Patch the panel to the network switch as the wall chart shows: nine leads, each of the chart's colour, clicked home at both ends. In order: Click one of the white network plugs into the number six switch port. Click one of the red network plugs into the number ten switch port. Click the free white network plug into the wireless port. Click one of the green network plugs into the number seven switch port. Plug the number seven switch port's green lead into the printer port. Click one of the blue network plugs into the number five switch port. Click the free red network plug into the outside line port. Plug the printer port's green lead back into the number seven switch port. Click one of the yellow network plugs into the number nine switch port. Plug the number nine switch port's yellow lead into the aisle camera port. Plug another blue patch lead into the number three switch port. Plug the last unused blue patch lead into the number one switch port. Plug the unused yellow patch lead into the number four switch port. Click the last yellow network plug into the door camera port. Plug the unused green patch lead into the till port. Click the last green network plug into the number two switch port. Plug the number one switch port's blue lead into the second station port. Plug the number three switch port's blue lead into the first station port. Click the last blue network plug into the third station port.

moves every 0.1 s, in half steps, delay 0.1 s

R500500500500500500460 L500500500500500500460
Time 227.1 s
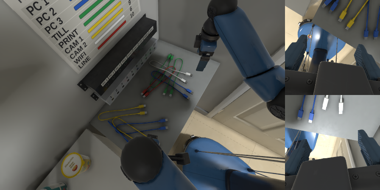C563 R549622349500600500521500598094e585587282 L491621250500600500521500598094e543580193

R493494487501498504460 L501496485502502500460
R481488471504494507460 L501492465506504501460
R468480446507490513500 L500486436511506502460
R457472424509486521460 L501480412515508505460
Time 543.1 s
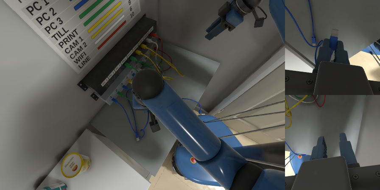C563 R557606370454587514529499596028e625590303 L489622295492599508599508509013e546591237

L473462537515438505500
L468462540517438504500
L461464547519438504500
L447470559519442502500
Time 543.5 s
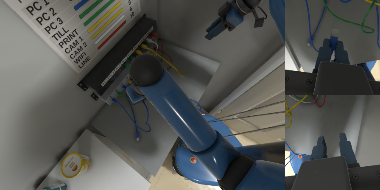C563 R557606370454587514529499596028e625590303 L482613304481597515580507559013e541590243

L435478568519448502500
L436494561513468501500
L443510547506488501500
L454514533
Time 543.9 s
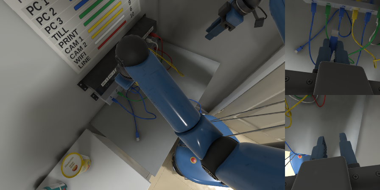C563 R557606370454587514529499596028e625590303 L470609316475595518559500581013e533587252

L469510519
L486504509500500500500
L497500503
hold
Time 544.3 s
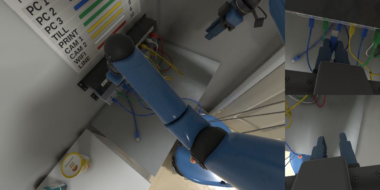C563 R557606370454587514529499596028e625590303 L462612321474595518557500582013e529584256

R500500500
L498500500
L493500504500500502500
L490500508500498502500
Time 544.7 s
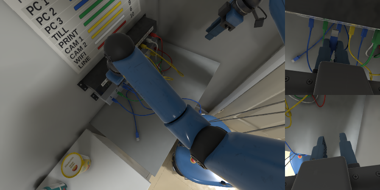C563 R557606370454587514529499596028e625590303 L462612321474595518557500582013e528584256

L488500509500498502500
L488500509
L488500509
L488500509
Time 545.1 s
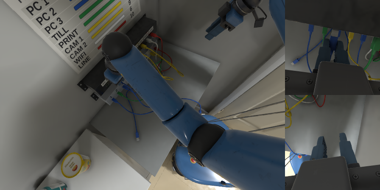C563 R557606370454587514529499596028e625590303 L460612323473595518557500582013e527583258

L489500506
hold
hold
L491500506
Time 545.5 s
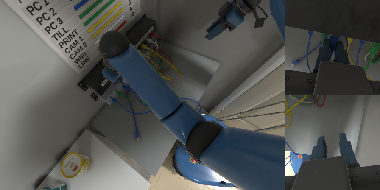C563 R557606370454587514529499596028e625590303 L458612324473595518557500582013e526582259

L486500509
L484500512
L482500512
hold
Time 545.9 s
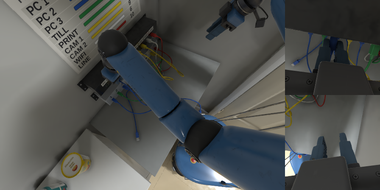C563 R557606370453587514529499596028e625590303 L457612325474595518557500582013e525582260

L488500509
hold
hold
L495500503
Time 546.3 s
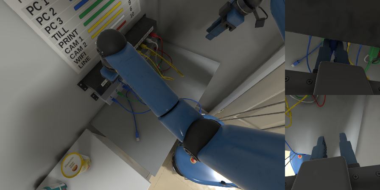C563 R557606370453587514529499596028e625590303 L457612325474595517557500582013e524581260

L500500500
L502500500
L503500497
hold
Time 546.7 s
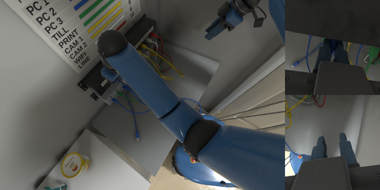C563 R557606371454587514529500596028e625590304 L457612325473595518557500582013e525582259

hold
L504500499500500500515
hold
L503500497
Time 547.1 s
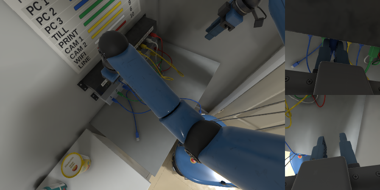C563 R557606371454587514529499596028e625590304 L457612325472594519557500582013e525582259

hold
hold
hold
L502492498
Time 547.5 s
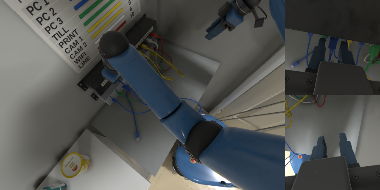C563 R557606370454587514529499596028e625590303 L458612325473594519557500582028e526582259

L505478495
L507470484500496498500
L507468466501488496500
L502482444503472493500
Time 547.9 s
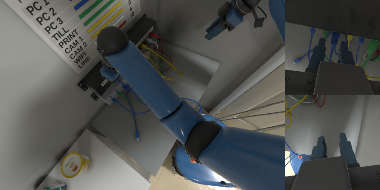C563 R557606371454587514529500596028e625590303 L459607322473595518555500584028e526582259

L496504425501454487500
L492522416503442485500
L490528416503438485500
L494532426501438485500
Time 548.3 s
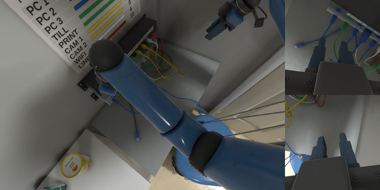C563 R557606370454587514529500596028e625590303 L458609306477597511521494598028e527585253

L496532437501438487500
L501532447501438487500
L504532454502436489500
L508532461500436490500
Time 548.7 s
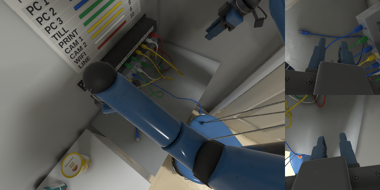C563 R557606370454587514529500596028e625590303 L457616292483599503473492596028e528586248

L509532467498436490500
L510534473498436492500
L514534479497438495500
L515534482497438495500
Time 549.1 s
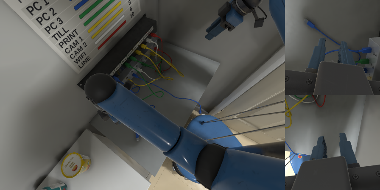C563 R557606370454587514529499596028e625590303 L459623286490599496430496572028e529587246

L515534484495436495500
L515536486493436495500
L516538488493436497500
L518542490492436500500
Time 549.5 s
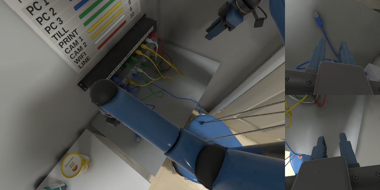C563 R557606370454587514529499596028e625590303 L463631282498599488405502531028e529587246

L521548491490436500500
L520558496488440503500
L520570500489444505500
L519570502493458504500
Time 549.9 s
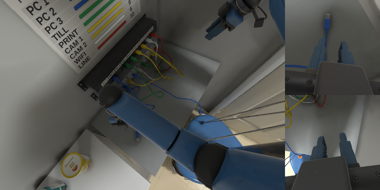C563 R557606370454587514529499596028e625590303 L467643281504598480401501484028e530587246

L513558505496476501500
L508538507498490500500
L503516503
hold
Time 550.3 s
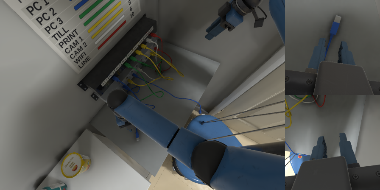C563 R557606370454587514529499596028e625590303 L470655282507597478405499468028e529587248

hold
hold
hold
L502508491504500501500
L506518482506502501500
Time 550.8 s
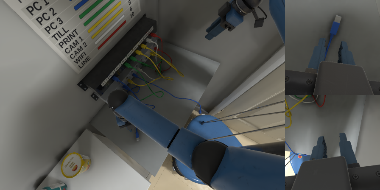C563 R557606370454587514529499596028e625590303 L470654282507597478405499468028e529587247

L509526476506502501500
L507530476507502503500
L506530482506500501500
L504524491
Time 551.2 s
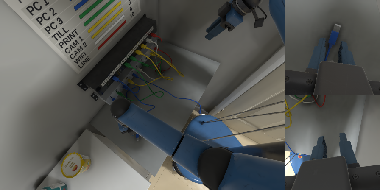C563 R557606370454587514529499596028e625590303 L471660277505598483405500470028e533588243

L501512496
hold
L500500500
L500500500500502502472
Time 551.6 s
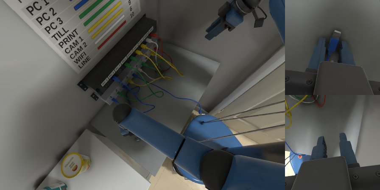C563 R557606370454587514529499596028e625590303 L471663276506599484405501469028e534589242

hold
L500500500500500500500
hold
hold
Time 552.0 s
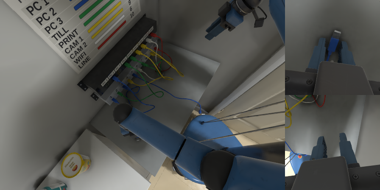C563 R557606370454587514529499596028e625590303 L471663276505599484405500470017e534589242

hold
hold
hold
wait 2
L499482496500502500500
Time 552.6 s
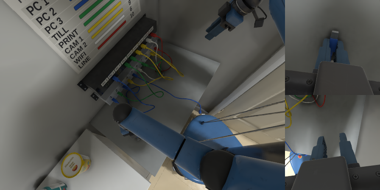C563 R557606370454587514529499596028e625590303 L471663276505599484405500470013e534589242

L499460494502506500500
L498434490502516500500
L496416491502528500500
L495412495500544502500
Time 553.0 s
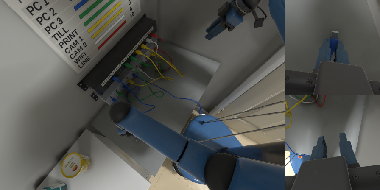C563 R557606370454587514529499596028e625590303 L471652275503599485402500479013e536589241

L496420501498558502500
L497432507494566501500
L496444511492566502500
L497452515492566500500
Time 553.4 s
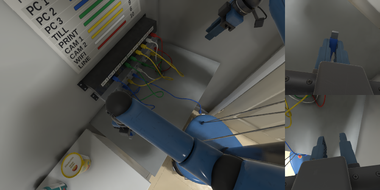C563 R557606370454587514529499596028e625590303 L470636275495599484403499522013e538590240

L498456517490566500500
L500458516488566501500
L500460518488566501500
L498462521490564500500
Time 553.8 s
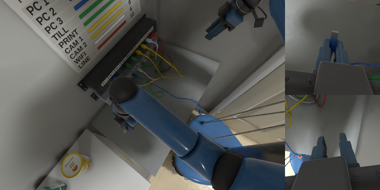C563 R557606370454587514529499596028e625590303 L470626279486597481425502567013e538590241

L497462523492564500500
L496464528491566498500
L495466532493566497500
L494470538498564498500
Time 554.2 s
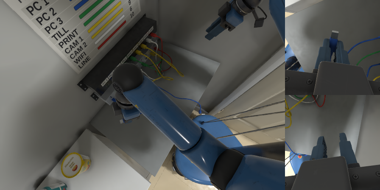C563 R557606370454587514529499596028e625590303 L469618284477596484466508594013e538589243

L495472542502566498500
L492474549505566497500
L490478556508566498500
L485484561510564498500
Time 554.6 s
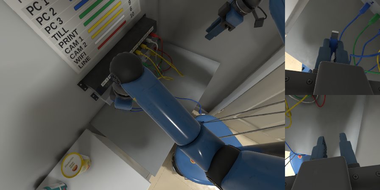C563 R557606370454587514529499596028e625590303 L467612296474597500522505597013e535588246

L477488564509560494500
L468496560502546489500
L460506552497530486500
L464508541495516489500
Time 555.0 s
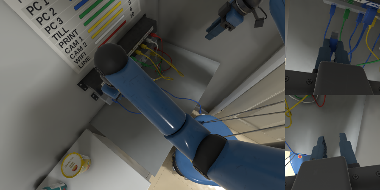C563 R557606370454587514529499596028e625590303 L461611308482598511553501585013e529586252

L471506527
L486502511500502500500
L496498501
hold
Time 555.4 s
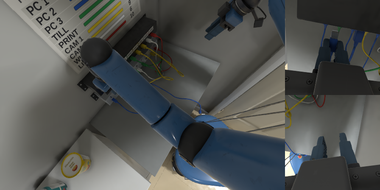C563 R557606371454587514529500596028e625590303 L456612313486599510557500582013e521581258

hold
hold
L493500506497500497500
L486500511494500493500
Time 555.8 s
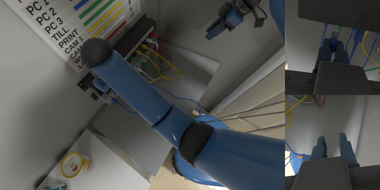C563 R557606370454587514529499596028e625590303 L456612313486599510557500582013e521581257

L486498511
L490498508
L488498509
L488498509
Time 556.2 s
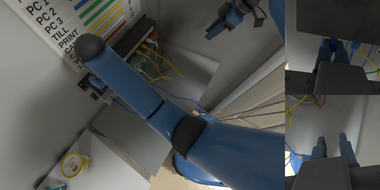C563 R557606370454587514529499596028e625590303 L453612315489599507557500582013e517578261

L491500506500500500500
hold
L495500503
hold
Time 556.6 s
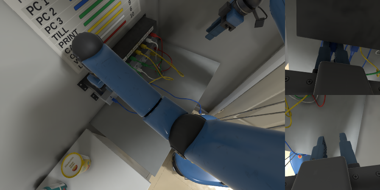C563 R557606370454587514529499596028e625590303 L452612316490599507557500582013e516577262

L495500503
L491500506
L486500509
L484500512
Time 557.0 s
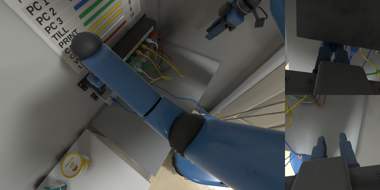C563 R557606370453587514529499596028e625590303 L452612316490599507557500582013e515576262

L482500512
L482500512
L482500512
hold
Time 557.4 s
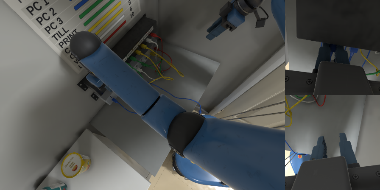C563 R558606370453587514529499596028e625590303 L452612316491599506557500582013e514576263

hold
L491502506
L500500500
L504500499
L504500499
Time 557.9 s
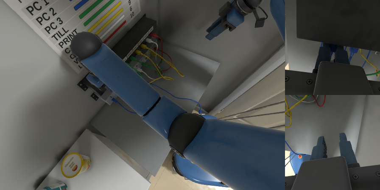C563 R557606370454587514529499596028e625590303 L452612316490599507557500582013e516577262

L504500499
hold
hold
hold
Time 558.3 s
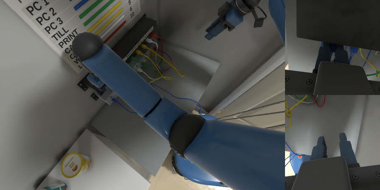C563 R557606371454587514529499596028e625590304 L452612316489599507557500582013e516577262

L497500503
L491500506500500498500
L486500509497500495500
L484500512494500493500
